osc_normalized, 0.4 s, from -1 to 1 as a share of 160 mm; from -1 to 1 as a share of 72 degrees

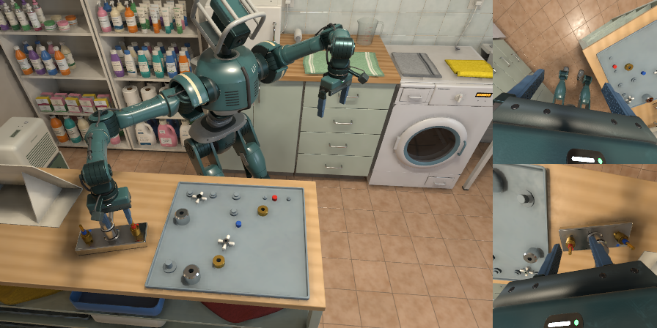R 303 -662 1018, -1 0 -100, -43 -90 0, 53. L 494 86 1192, 0 0 -100, 0 -100 0, 110. Base. Camera 1053 -779 1837, -56 48 -68, 66 75 -2

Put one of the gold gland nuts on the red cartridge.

[0.456, 0.364, -0.112, -0.003, 0.001, 0.056, 0.04, 0.000, 0.000, 0.000, 0.000, 0.000, 0.000, -1.00, 0.000, 0.000, 0.000]
